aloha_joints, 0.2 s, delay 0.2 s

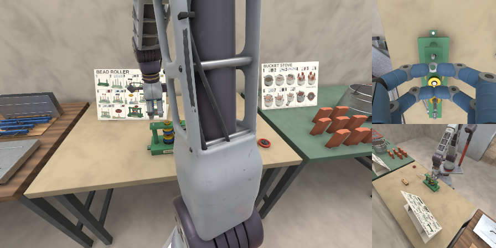R joints 32 11 116 -1 53 15, 675 -237 188, -1 0 -100, 68 -74 0, 9, tips 19 -14 131, 18 11 131, -18 6 129, -18 -6 129. Torso joints 344. Head -56 37. Camera 283 118 530, 45 -66 -60, -82 -57 0
[0.563, 0.186, 2.031, -0.011, 0.929, 0.270, 0.07, 0.019, -0.014, 0.131, 0.018, 0.011, 0.131, -0.018, 0.006, 0.129, -0.018, -0.006, 0.129, 0.344, -0.969, 0.646]

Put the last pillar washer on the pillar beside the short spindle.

[0.558, 0.191, 2.044, -0.013, 0.904, 0.278, 0.00, 0.019, -0.009, 0.128, 0.018, 0.005, 0.126, -0.018, 0.002, 0.127, -0.018, -0.002, 0.127, 0.344, -0.966, 0.646]
